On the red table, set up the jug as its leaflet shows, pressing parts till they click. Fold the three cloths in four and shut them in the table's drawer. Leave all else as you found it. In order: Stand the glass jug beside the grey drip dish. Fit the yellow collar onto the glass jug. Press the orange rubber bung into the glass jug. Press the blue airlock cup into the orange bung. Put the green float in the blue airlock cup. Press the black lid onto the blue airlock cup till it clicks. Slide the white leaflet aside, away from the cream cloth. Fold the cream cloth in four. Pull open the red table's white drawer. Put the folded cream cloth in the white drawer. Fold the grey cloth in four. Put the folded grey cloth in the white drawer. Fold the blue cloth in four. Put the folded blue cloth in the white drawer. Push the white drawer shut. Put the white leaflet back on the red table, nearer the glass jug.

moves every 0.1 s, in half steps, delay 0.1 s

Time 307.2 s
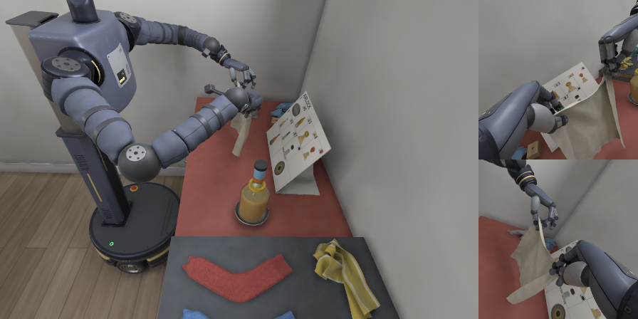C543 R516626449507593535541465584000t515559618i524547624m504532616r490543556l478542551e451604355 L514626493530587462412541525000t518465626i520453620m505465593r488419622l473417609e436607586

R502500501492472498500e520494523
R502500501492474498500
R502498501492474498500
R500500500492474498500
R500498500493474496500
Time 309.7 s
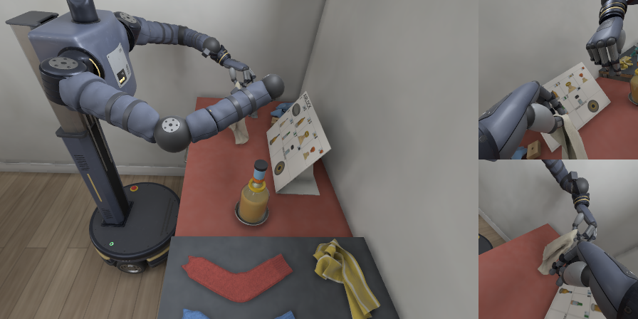C543 R516626448494598517470482594000t515559618i524547624m504532616r490543556l478542551e466599376 L514626493530587462412541525000t518465626i520453620m505465593r488419622l473417609e436607586

Rm502515508r500498506l501498505
Rt500492503i499496498m501512505r500500502l500500502
Rt500491504i499496499m500513505r500501497l500501498
Rt500492504m500512505r500500497
Rr500501497
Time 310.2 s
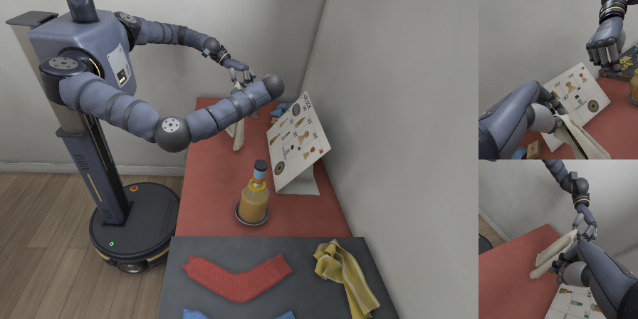C543 R516626448494598517470482594000t516558619i526551625m505536617r490542560l478541555e466599376 L514626493530587462412541525000t518465626i520453620m505465593r488419622l473417609e436607586

Rt500489504i500499500m499509504r500501497l500501498
Rt500488504i500499500m499509505r499500500l500500501
Rt500488504i500499500m499509504r500499504l501499503
Rr500499506l501498505
Rt499489503r500499505
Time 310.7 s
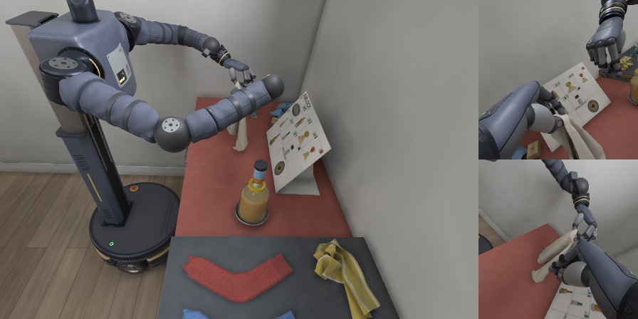C543 R516626448494598517470482594000t516554621i526551626m505543620r490541559l478541554e466599376 L514626493530587462412541525000t518465626i520453620m505465593r488419622l473417609e436607586

Rt499490503m499507504l500499502
Ri501500500l500500501
Rt499491503
hold
Rt498491502
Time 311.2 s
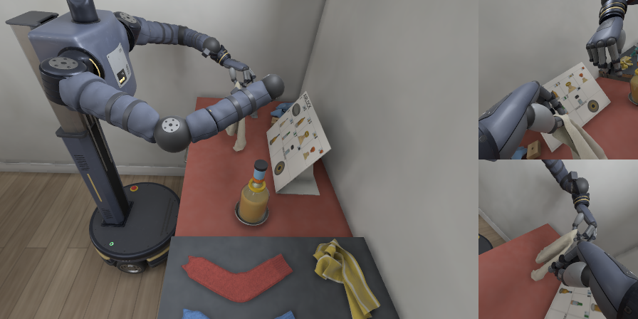C543 R516626448494598517470482594000t516553621i527550626m504544620r490541564l479539558e466599376 L514626493530587462412541525000t518465626i520453620m505465593r488419622l473417609e436607586

Rr500500499l500500499
Rm499506503
Rt498492502r500500499
Rr500501499l501501499
Rr500501498l501501498
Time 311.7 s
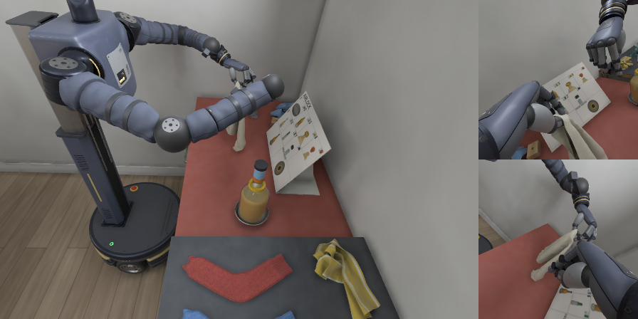C543 R516626448494598517470482594000t516553620i527550626m504544620r490541563l478539557e466599376 L514626493530587462412541525000t518465626i520453620m505465593r488419622l473417609e436607586

Rt497492503
Ri501501500m499506504l500500499
hold
hold
hold
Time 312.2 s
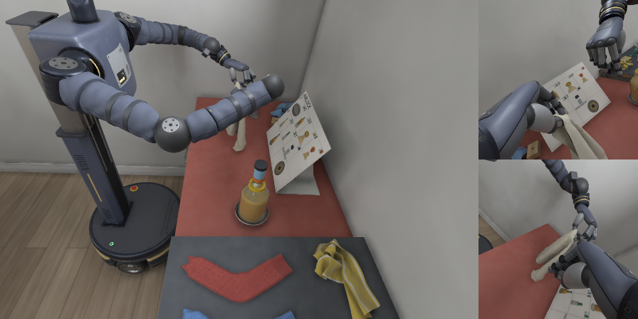C543 R516626448494598517470482594000t516552620i527549625m504544620r490541561l479540555e466599376 L514626493530587462412541525000t518465626i520453620m505465593r488419622l473417609e436607586

Rt497493502
hold
Ri502502501
Rt496492502i502503501
hold
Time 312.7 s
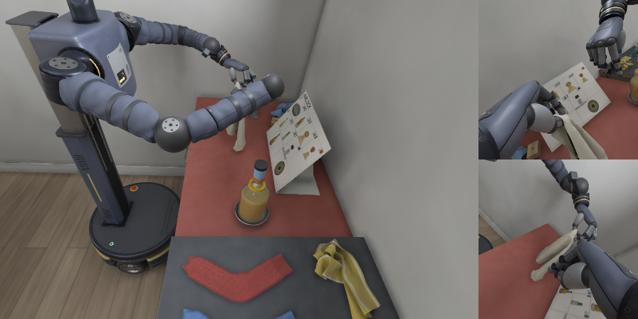C543 R516626448494598517470482594000t516552620i527549625m504544620r490541561l479540555e466599376 L514626493530587462412541525000t518465626i520453620m505465593r488419622l473417609e436607586

hold
hold
hold
hold
hold
